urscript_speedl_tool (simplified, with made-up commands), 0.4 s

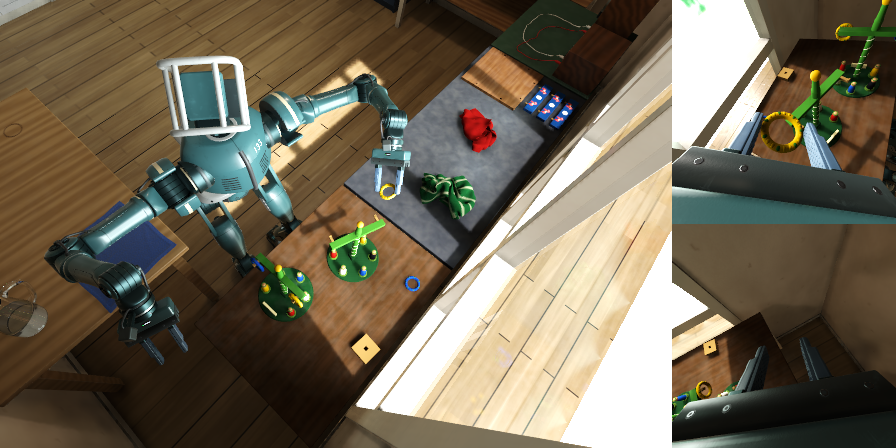R -338 894 98, 33 74 -58, -87 0 -50, 44. L 201 985 597, -5 62 -79, -83 41 38, 57. Base. Camera 1322, 4 90 43, 100 -4 0

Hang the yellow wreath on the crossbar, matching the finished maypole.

right: speedl(in_tool([0.000, 0.000, 0.000, 0.00, 0.00, 0.00]), a=5)
right: rq_move(152)
left: speedl(in_tool([0.088, 0.089, 0.056, -0.03, -0.21, 1.21]), a=5)
left: rq_move(144)
set_base([0.000, 0.000, 0.000])
